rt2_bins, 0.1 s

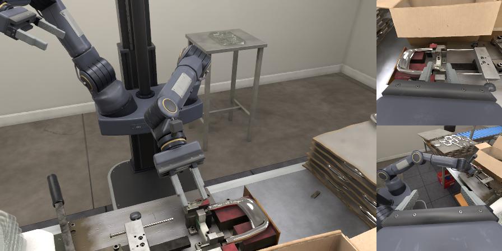R 349 -317 375, 34 81 -48, 93 -36 4, 110. L 803 -67 120, 85 8 -52, 1 -99 -14, 35. Camera 1262 -242 622, -80 28 -53, 33 94 0

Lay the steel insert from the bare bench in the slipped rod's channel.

0 128 128 128 128 128 128 0 128 129 126 128 128 128 190
